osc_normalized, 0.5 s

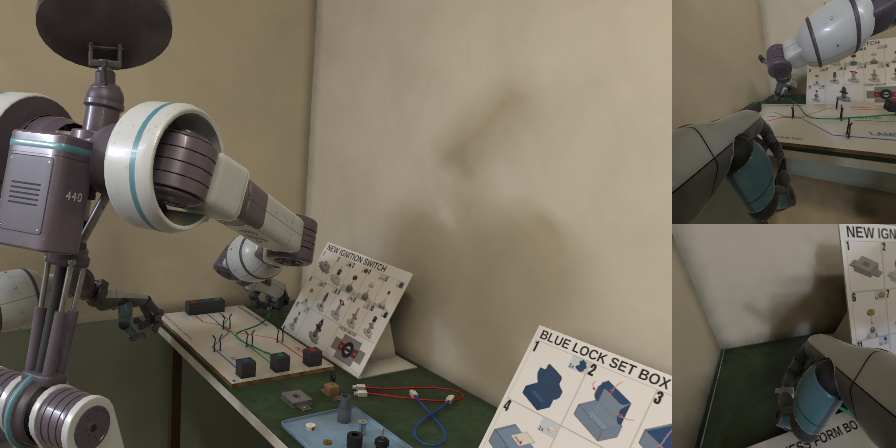R 883 73 823, 47 23 -85, 43 -90 -1, 0, tips 24 42 133, 27 71 136, 9 55 80. L 453 201 831, 14 -49 -86, -98 6 -19, 10, tips 24 -37 134, 26 -79 135, 8 -54 93. Base. Camera -975 -980 1481, 90 41 -17, 42 -91 6

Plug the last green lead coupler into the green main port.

[-0.016, 0.041, 0.183, 0.092, -0.145, 0.072, 1.00, 0.000, 0.000, 0.000, 0.000, 0.000, 0.000, 0.000, 0.007, -0.007, 0.000, 0.000, 0.000, 0.000, 0.000, 0.000, 0.84, 0.000, 0.000, 0.000, 0.000, 0.000, 0.000, 0.000, 0.000, 0.000, 0.000, 0.000, 0.000]
